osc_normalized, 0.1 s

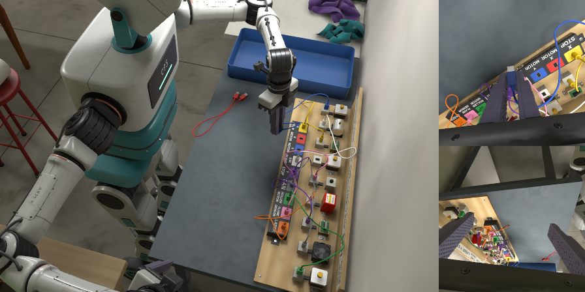R 354 -459 221, 19 54 -82, -94 34 0, 128. L 463 90 159, 11 -7 -99, 47 88 -1, 15. Base. Camera 484 -726 1124, -15 58 -80, 97 26 1

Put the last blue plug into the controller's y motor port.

[0.000, 0.000, 0.000, 0.000, 0.000, 0.000, -1.00, 0.085, 0.039, 0.001, -0.111, -0.116, -0.254, 1.00, 0.000, 0.000, 0.000]
